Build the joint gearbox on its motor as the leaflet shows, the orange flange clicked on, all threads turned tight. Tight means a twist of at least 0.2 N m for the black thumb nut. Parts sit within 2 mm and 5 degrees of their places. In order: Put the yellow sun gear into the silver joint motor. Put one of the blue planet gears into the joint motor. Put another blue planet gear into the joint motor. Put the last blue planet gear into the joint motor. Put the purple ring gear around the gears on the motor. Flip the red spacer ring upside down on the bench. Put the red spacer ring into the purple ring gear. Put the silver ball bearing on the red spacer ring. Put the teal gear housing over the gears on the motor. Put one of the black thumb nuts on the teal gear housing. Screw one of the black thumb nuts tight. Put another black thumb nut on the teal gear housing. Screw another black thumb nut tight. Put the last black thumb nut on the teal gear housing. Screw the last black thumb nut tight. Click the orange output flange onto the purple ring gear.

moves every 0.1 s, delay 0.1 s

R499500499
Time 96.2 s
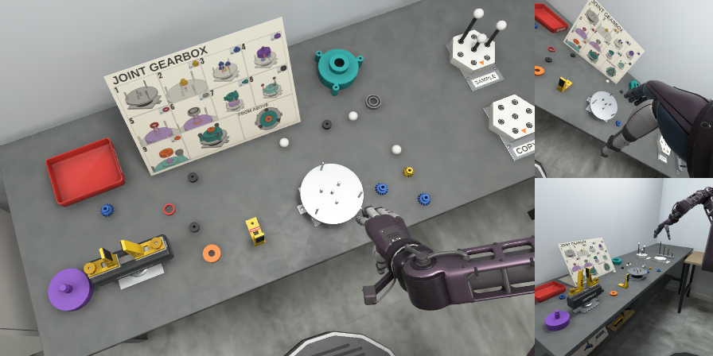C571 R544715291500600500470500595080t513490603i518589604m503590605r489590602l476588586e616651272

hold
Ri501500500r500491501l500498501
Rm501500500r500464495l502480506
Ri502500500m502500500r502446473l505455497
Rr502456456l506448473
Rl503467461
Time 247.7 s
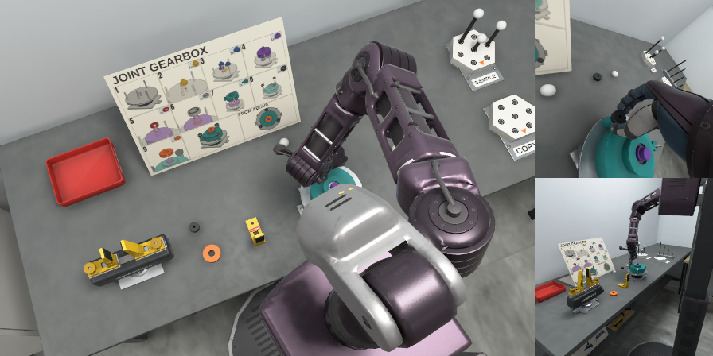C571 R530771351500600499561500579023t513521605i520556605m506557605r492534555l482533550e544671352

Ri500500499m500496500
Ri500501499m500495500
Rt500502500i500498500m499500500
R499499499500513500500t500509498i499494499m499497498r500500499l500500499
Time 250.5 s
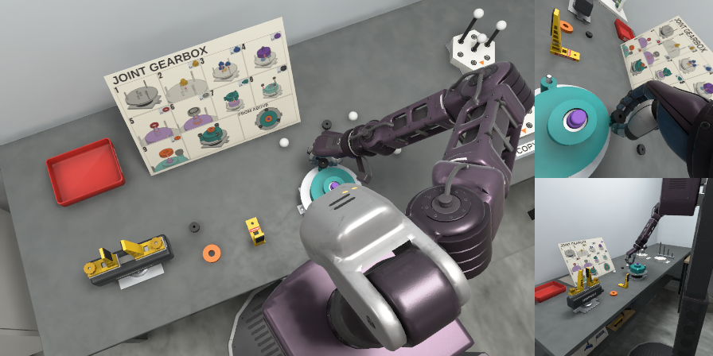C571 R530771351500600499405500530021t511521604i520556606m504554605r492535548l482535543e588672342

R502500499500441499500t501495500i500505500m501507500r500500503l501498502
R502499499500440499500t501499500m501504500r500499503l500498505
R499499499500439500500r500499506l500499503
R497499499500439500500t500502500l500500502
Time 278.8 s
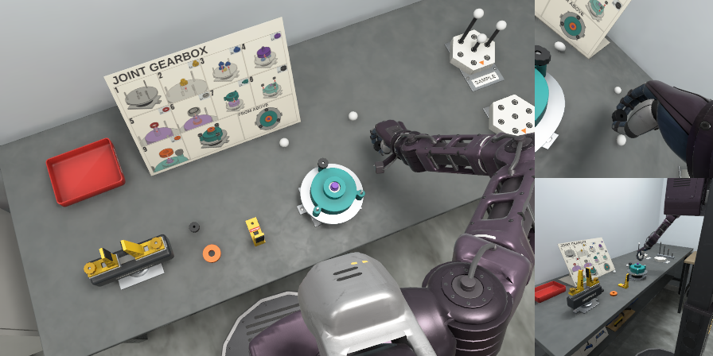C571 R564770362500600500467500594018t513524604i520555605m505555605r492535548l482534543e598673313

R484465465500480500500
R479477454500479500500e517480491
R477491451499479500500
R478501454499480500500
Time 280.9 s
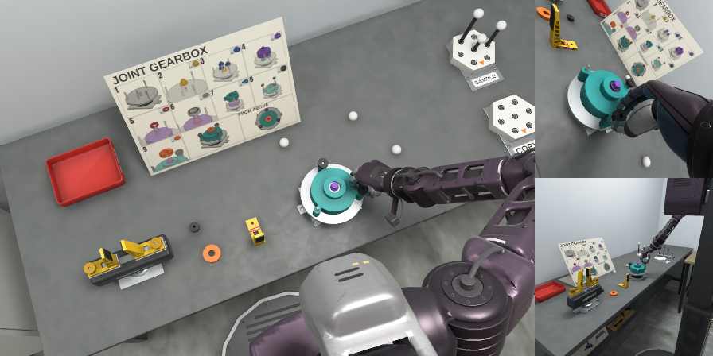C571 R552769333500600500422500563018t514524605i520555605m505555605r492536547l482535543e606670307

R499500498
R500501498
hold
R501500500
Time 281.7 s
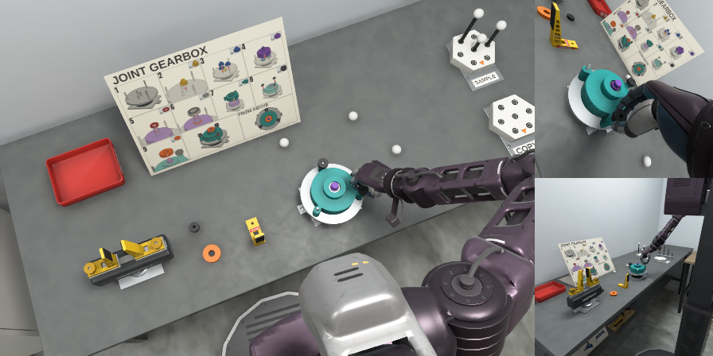C571 R553769333500600500422500563018t513524605i520555605m505555605r491536547l482535543e606671306

hold
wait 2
R499500499
R499501500
R499502500
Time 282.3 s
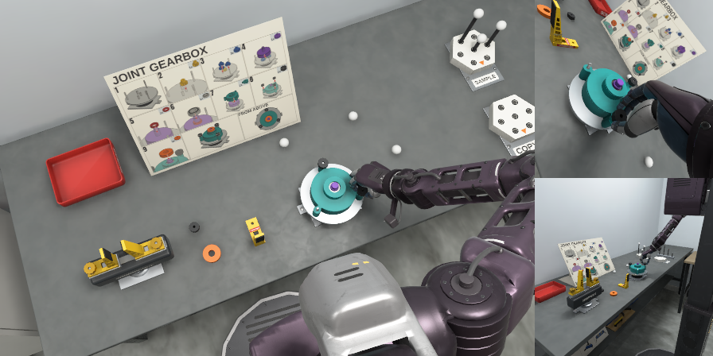C571 R552771333500600500422500563018t513524605i520555605m505555605r491536547l482535543e606672306

R499502500500504500500
R498501500500524500500e498505500
R498500500500545500500
R499500500500557500500e491517499
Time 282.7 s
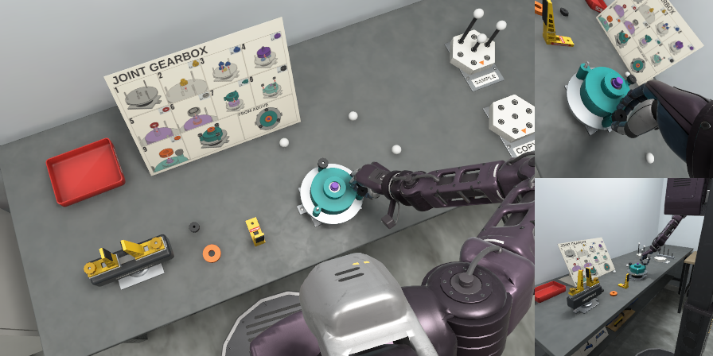C571 R552771333500600500431500572018t513523605i520554605m505555605r491536547l482535543e605673306

R499500500501560500500t501513497i499494499m500495499
R499500500501561499500t501504499i500498499m500498499e479524503
R500500499500557499500t500499500i500501500m500501500
R500501499500538499500t501497500i500503500m500503500
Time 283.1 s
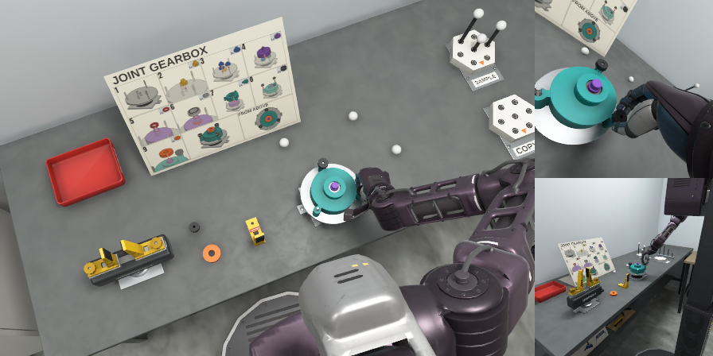C571 R552771333500600500503500600019t512523605i520554605m505555605r491536547l482535543e600681306

Rt501495500i500505500m500505500
R500500499t501495500i499506500m500505500r500498502l500499503
Rt500497500m500503500r500499503
R498499499500500500500i500502500r500498506l500499504
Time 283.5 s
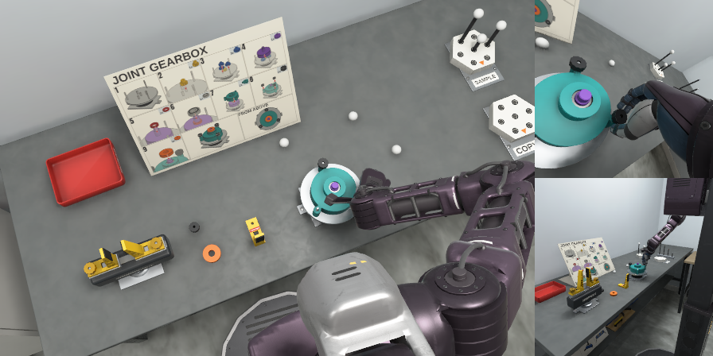C571 R552772333500600500536500593028t513518605i520559605m505560605r491536547l482535543e596685306

R498499500r500499504l501498503
Rt500501500l501498503
R499499500500488500500r500500502l501499502
R499499500500466500500e516483499
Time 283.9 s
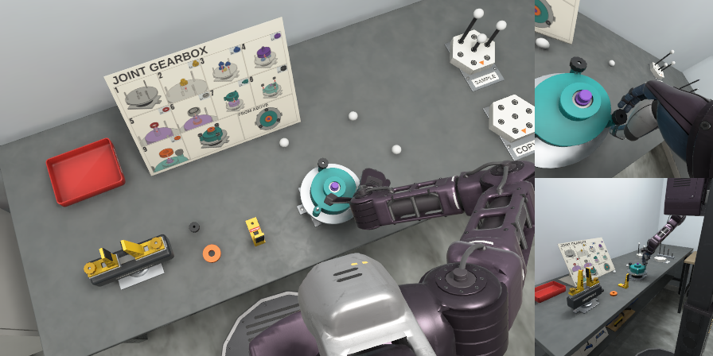C571 R552771333500600500536500593031t512517605i520561605m505561605r491534553l482533548e596685306

R500499500500448500500r500500502l500500501
R500500499500441500500l500500501
R500500499500439500500l500500501e517476499
R499499499500439500500r500500501
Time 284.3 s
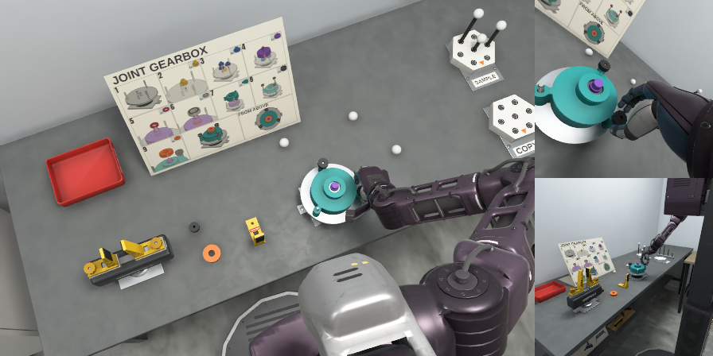C571 R552771334501600500477500597030t513518605i520561605m505561605r491534555l482533549e603678305

R499499499499439500500
R499499498499439500500
R501499499499439500500
R502500499499439500500
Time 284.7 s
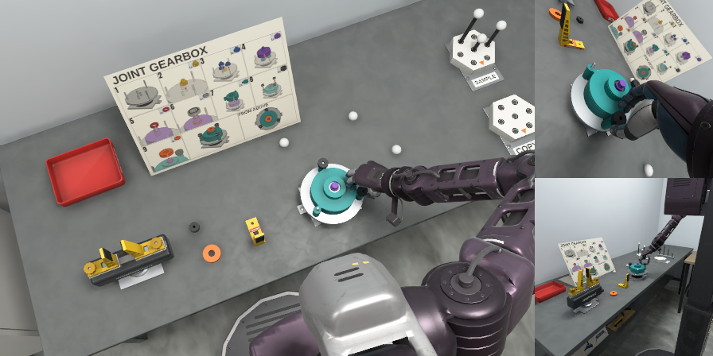C571 R551771334500600501412500548031t513518605i520561605m505561605r491534555l482533550e605673306

R501500499499440500500
R499499499500440500500
R498499500500440500500
R498499500499440499500
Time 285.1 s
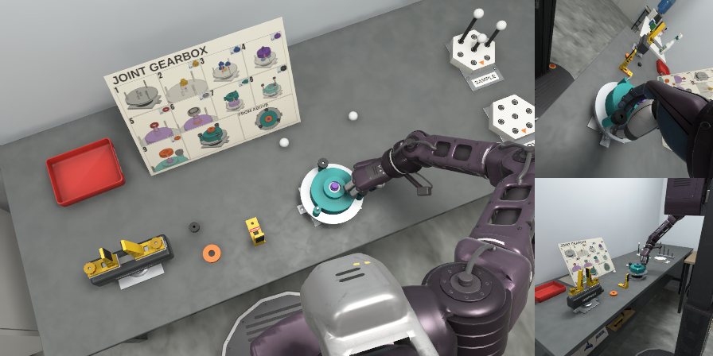C571 R552771333500600501406500466030t513518605i520561605m505561605r491534555l482533550e598677310

R499499500499439499500
R499499500500439499500
R499500499500439499500t500506499i500495500m500496500
R499500499500439499500e462496517
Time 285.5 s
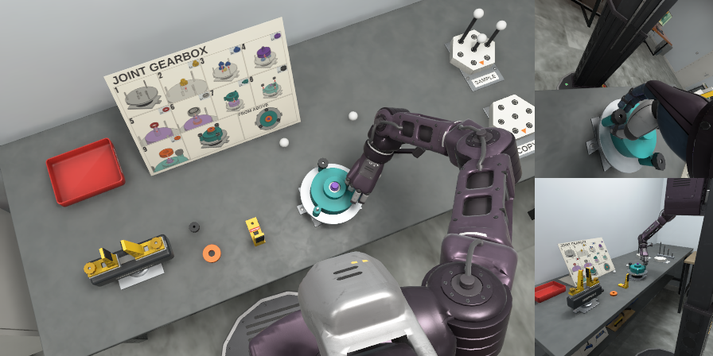C571 R552771334499600500462500408030t513518605i520561605m505561605r491534555l482533550e583680318

R499499499500451499500t500506500i500495500m500496500
R499498500500474499500t500499500i500495500m500496500
R499499499500492499500i499500500m500495500
Rt500501500i499499500m501500500
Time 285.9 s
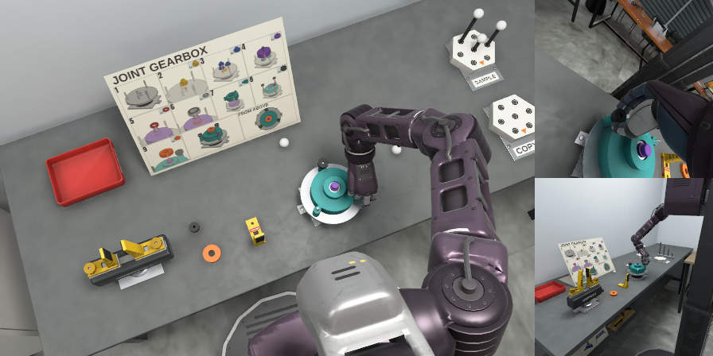C571 R552771334500600500524500403022t513522605i521557606m505557605r491534555l482533550e572678323

Rt500508499i499496499m500498499r500500499
R499500500500504500500t501512497i499494498m500496498r500500497l501500498
R499500499500523500500t501509498
R499500499500545500500t501510497i499494498
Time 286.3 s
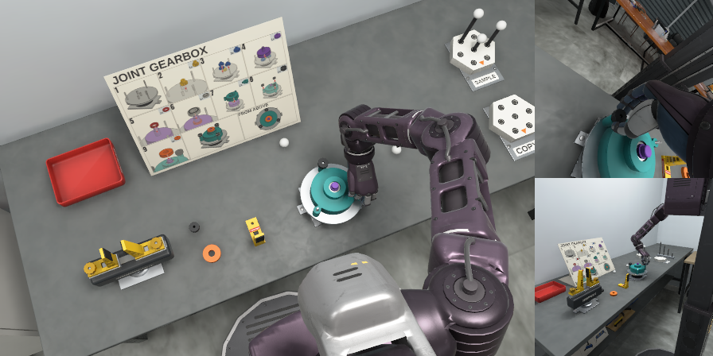C571 R552771334500600500524500403020t513524604i520556605m505556605r491534554l482533549e572678323

R500499498500557500500t501511497i499493498m500494498r500500498l501500498
R499499499500561500500r500500498
R499499499500561500500t501513496i499492498r500500498l500500498
R499499499501560501500t502515495i499492498m499493497r500500498l500500498
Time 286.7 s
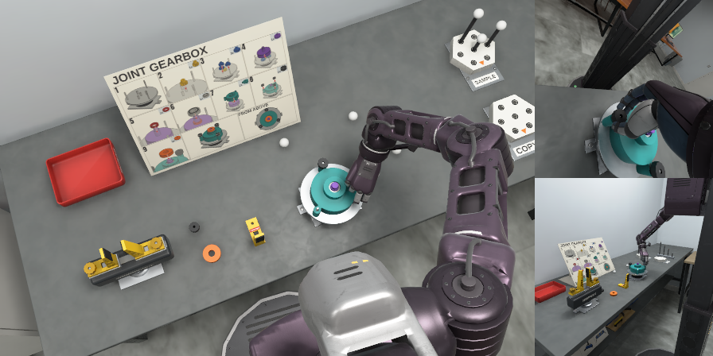C571 R552771334501600500455500411019t512524604i520556605m506555605r491534552l483533547e583679318

R499499499501560501500t502517495i499491498r500500498e541491478
R499499499501559501500r500501498l500501498
R498499499500560500500r500501498
R498499499500561500500
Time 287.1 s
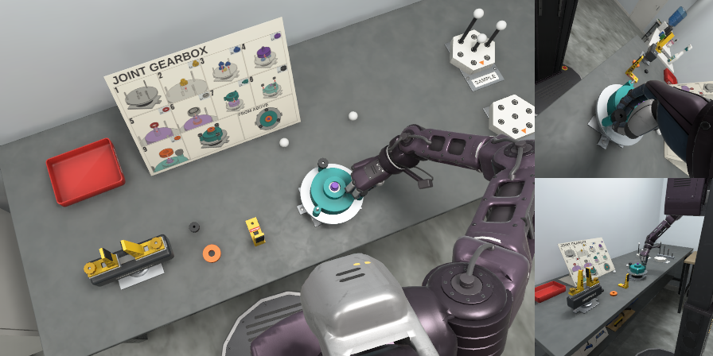C571 R552771333501600500404501473018t512524604i521555605m505555604r492534549l482533545e599676310

R498499500501560501500
R498499500501560501500
R498499500501560500500r500501499l500501499
R498500500501560500500
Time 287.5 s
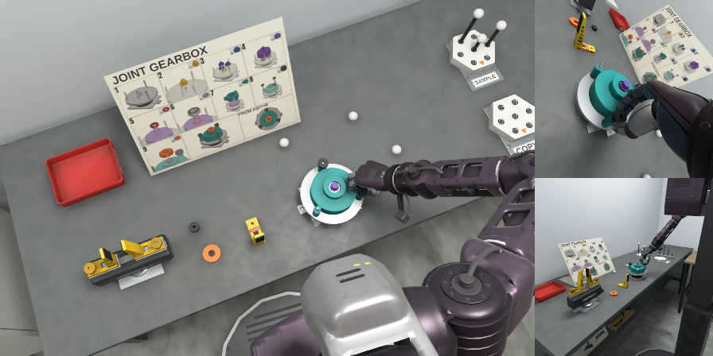C571 R552771333500600500416500554018t512523604i520554605m505555604r492534548l482534544e606672306

R499500500500560499500
R499500500500560500500t503514496i499494498m500495498
R499500500501560499500t501504499i499498499m500498499e479525502
R498500500501553499500t500499500i500501500m500501500
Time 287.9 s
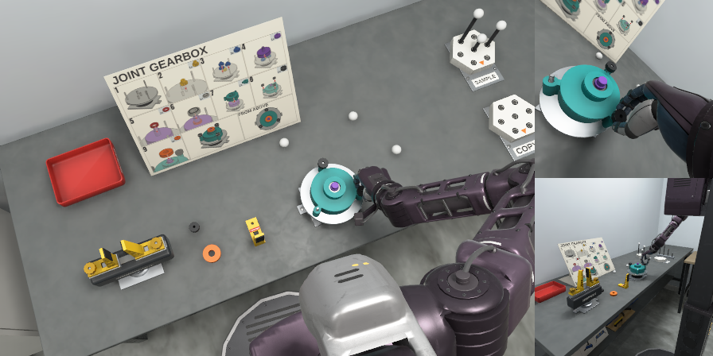C571 R552771333500600499483501599018t512524604i521555605m505555604r492535547l482535543e603679304

R498500500500514499500t499497500i500503500m500503500
R499500500500470499500t500495500i500504500m500505500e511487500
R499499500501445500500
R499499500500439500500m500501500
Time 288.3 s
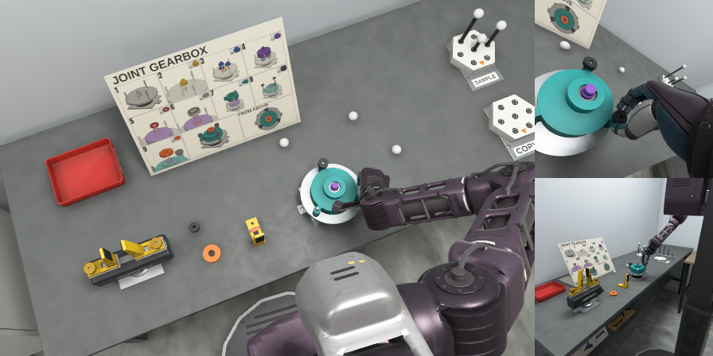C571 R552771333500600500508500600025t511520604i521558605m505558605r492535547l482535543e600682305

R499500499500439500500i500502500m500501500r500500501l501498502e513479501
R498500500500439500500r500499505l500498505
R498500500500438500500t501500500r500500504
R499499499499438500500m500501501r500499503l500500502
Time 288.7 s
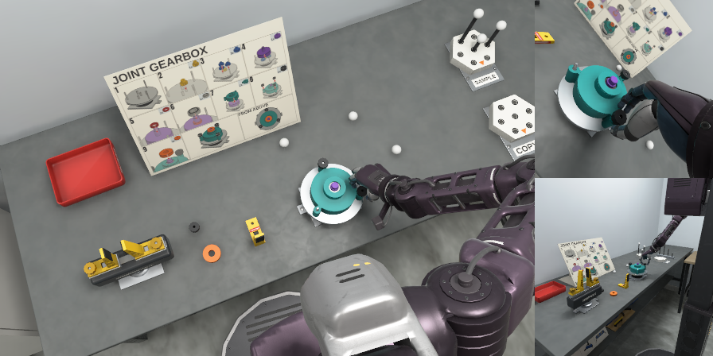C571 R552771334500600501432500573030t512518604i521561605m505560605r492535549l482533545e606674306

R501499499499438499500i499500500r500500502l501500501
R501500499500439500500l501500501
R499500499500439500500r500500502l500500502
R499500499499439500500
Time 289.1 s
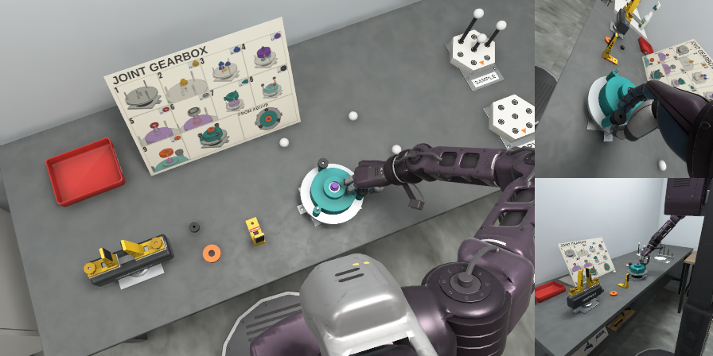C571 R552771333500600501400500498030t513518604i520561605m505561606r492534553l482533548e603675308

R498499500500438499500r500500502
R499499500500438499500l500500501
R499499500500438499500
R499499500499439499500t500505500i500496500m500494500
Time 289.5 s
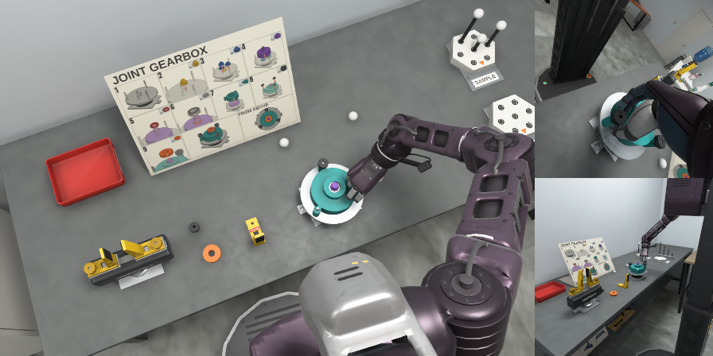C571 R552772333500600501435500424030t513518604i520561605m505561606r492534555l482533549e589679316

R499499500499438499500r500499501
R499499500500442499500i500495500m500494500e464495516
R499499500500461499500t500499500i500495500m500494500
Ri500495500m500499500
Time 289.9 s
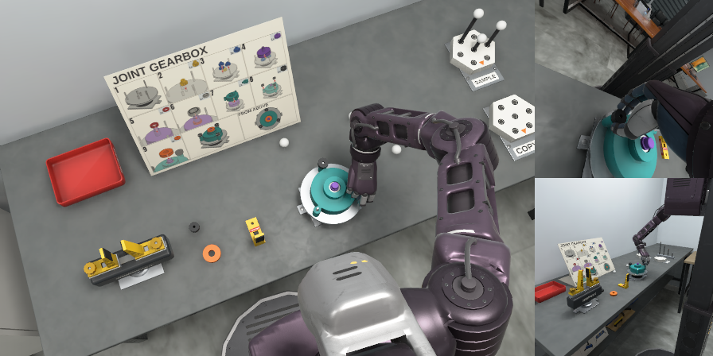C571 R552772333499600500511500401022t513521605i520557605m505556606r492534556l482533550e574679322

Rt500504499i500498499m500497498r500500499
Rt501512497i499496498m500495497r500500498l501500499
Rt501518495i499493497m500492496r500500497l501500498
R499499500500512500500t502517495i499492498m500491497
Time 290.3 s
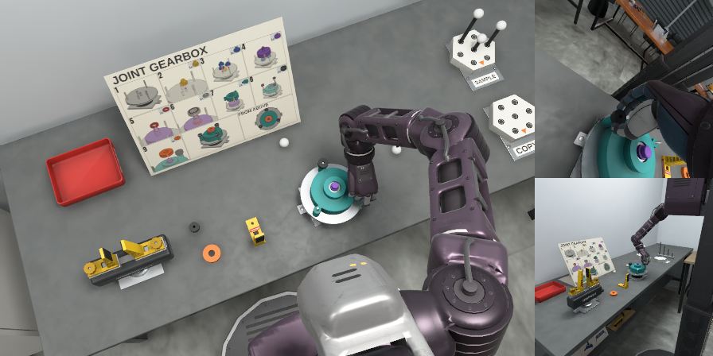C571 R552771333500600500525500403020t512522604i520556605m505554605r492533555l482533550e571678323

R499499499500534500500i499491498r500500497l501500498
R500499499500552500500l501500498
R500500499500559500500m500491496r500500498
R500500499500561500500r500500498l500500498
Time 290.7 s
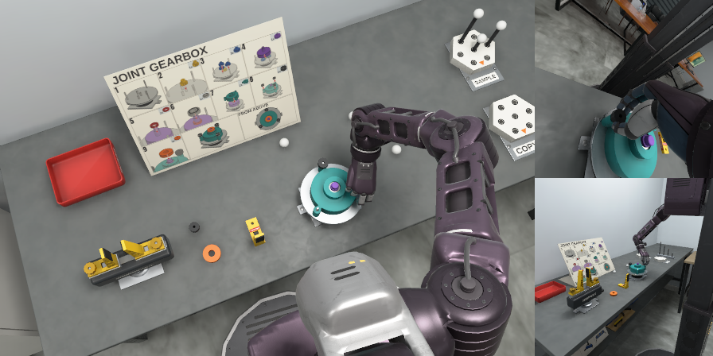C571 R552772333500600500486500401018t512523604i520555605m505554605r492533552l483533547e577679321

R500499499501561500500
R500499499501561500500r500500498l500500498e542491479
R500499499500561501500
R500500499500561501500
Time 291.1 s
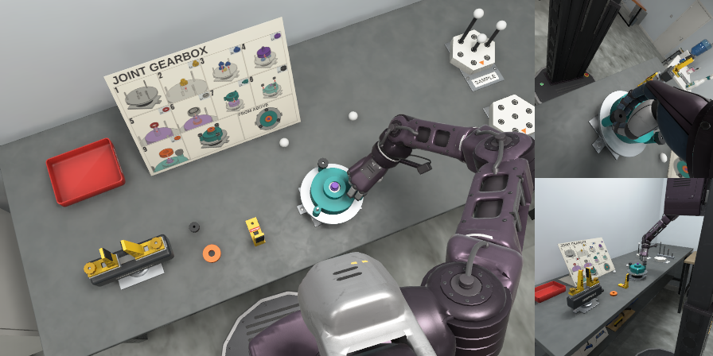C571 R552772334501600500417501444018t512523604i520555605m505554605r492533550l483533545e593677314

R499500499500562500500t503516495r499501499l500501499
R499499498501561500500
R499499498501561500500
R499499499501560501500
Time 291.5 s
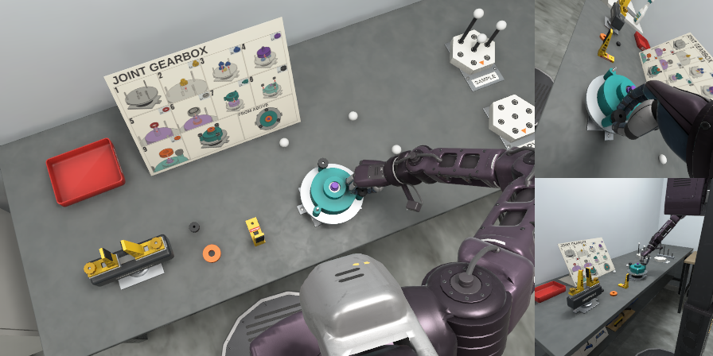C571 R552772334501600500403501525018t512523604i520555605m505554605r492534549l482534544e604673307

R498499499500561500500i499493498r500501499l500501499
R498500499500561500500
R498500499500560500500
R498500499501561500500t501509498i500496499m500496499e483525500
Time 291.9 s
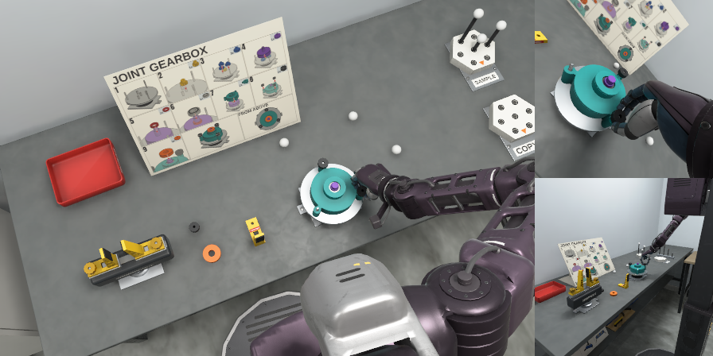C571 R553772334500600500453500588018t512522604i520554605m505553605r491535548l482535543e605676304

R498500499501561499500t501500500i500500501m500499500r500499501l500499501
R498499499500535499500t500498500i500502500m500502500
R498500499500491499500t501496500i500505500m500504500
R498500499500456500500m500504500e516480500
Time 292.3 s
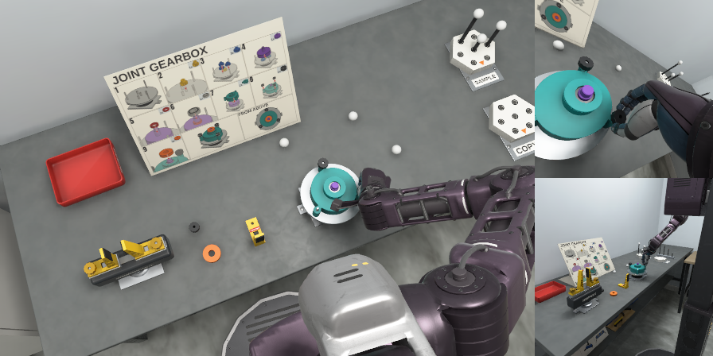C571 R553771334500600500525500597022t512521604i520555606m506555605r492534548l482534543e599685304

R499499499500441500500m500503500
R499499499500439500500i500502500m500503500r500500502l500500501
R499499499500438500500r500501504l501499503
R498499499500438500500m500502500
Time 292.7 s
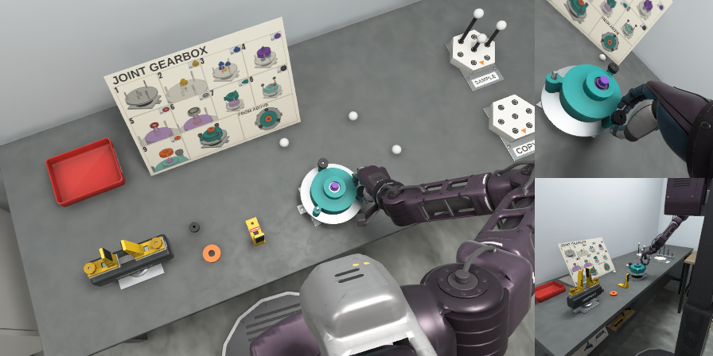C571 R552772334500600500458500591029t513518604i520560605m506559605r492534549l482534544e605677304

R499499499500438500500r500499503l501498503
R500500499499438500500r500499503l500500503
R500500499499439500500e486507510
R499499499500439500500l500501502
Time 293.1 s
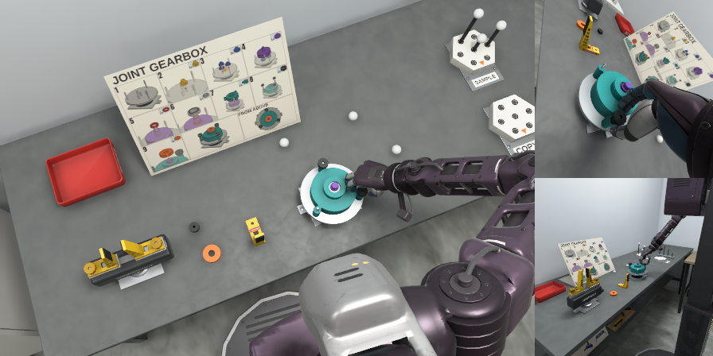C571 R552772333500600500404500528030t513517604i520560605m506561605r492533553l482532548e605673306

R499500499500439499500r500501501
R498499500500439499500
R498499499499439499500
R498499499499439499500
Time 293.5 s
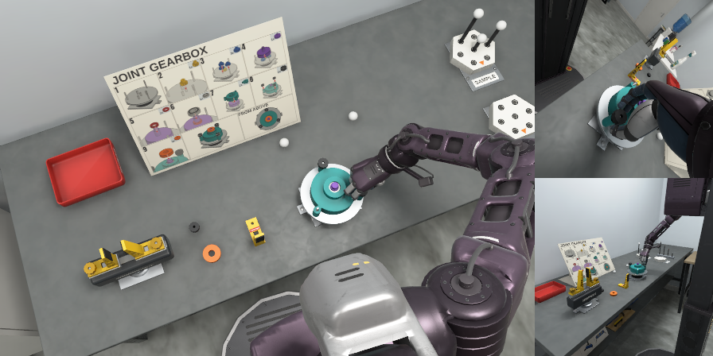C571 R552772333500600501415501448030t513517604i520560605m506561605r492534555l482533550e594677313

R499499500499439499500
R499499500500439499500t500505500i500495500m500495500
R499499499500438499500
R499499499500451499500i500495500m500495500
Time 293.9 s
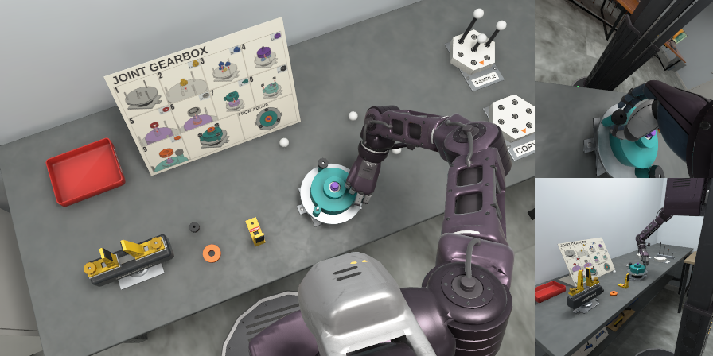C571 R552772333500600500481500402029t513518604i520560605m506560605r492534555l482533550e579679320

R498499500499473499500t500504500i500495500m500495500
Rt500504500i500499500m500499500
Rt500505499i499497499m500497499
Rt500511497i499493498m499494497r500500498l500500498
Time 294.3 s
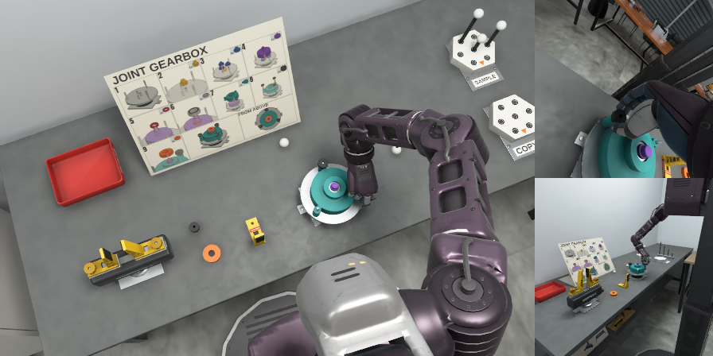C571 R552771333500600500525500403021t513522605i520556606m506556606r492534555l482533550e572679323

R499500499501504500500t501517495i498490497m499490496
R499500499501523500500r500500498l501500498
R499500499500544500500t500517495i498489497m500490497r500500498l501500498
R499500499500557501500i499489497r500500498
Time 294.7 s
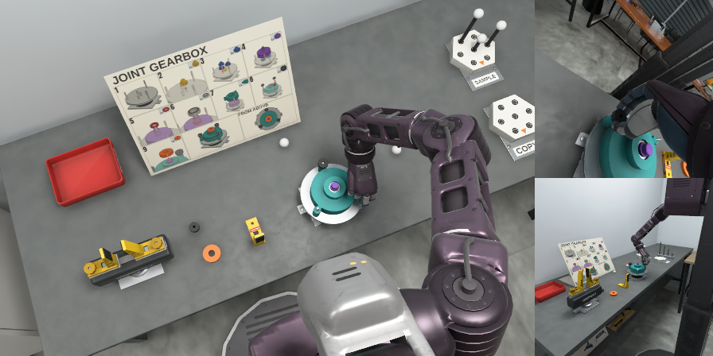C571 R552772334501600500514500401018t513524604i520555605m505555605r492534553l482533548e573679322

R499499499500560501500r500500498l500500498e537497485
R499499499500560500500r500500498l500500498
R499500499500560500500
R499500499501560500500t503517494i498491497m500491496r500500498l500500498
